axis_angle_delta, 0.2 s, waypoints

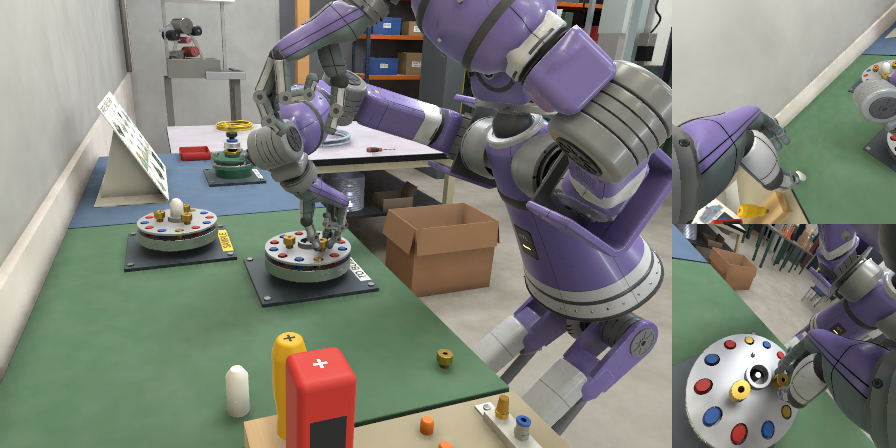R 463 -40 84, -1 0 -100, -93 -36 1, 11, tips 10 33 123, 24 59 125, 5 58 124, -10 40 59. L 556 204 342, 0 0 -100, -98 19 0, 44, tips 15 -17 124, 24 -77 126, 6 -76 125, -10 -40 66. Base. Camera 702 799 436, -28 -90 -34, -96 29 2

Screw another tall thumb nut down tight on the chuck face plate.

right position: 0.0 -0.1 0.1; rotation: 0.01 0.00 -1.00 9.1; gripper: 0.0; thumb: 1.0 2.7 -1.2; index: -0.3 -1.5 -0.6; middle: 0.1 -1.2 -0.6; ring: 0.0 0.0 -0.2
left position: 0.0 0.0 0.0; gripper: 4.4; thumb: 0.0 0.0 0.0; middle: 0.0 0.0 0.0; ring: 0.0 0.0 0.0
base: 0.0 0.0 0.0
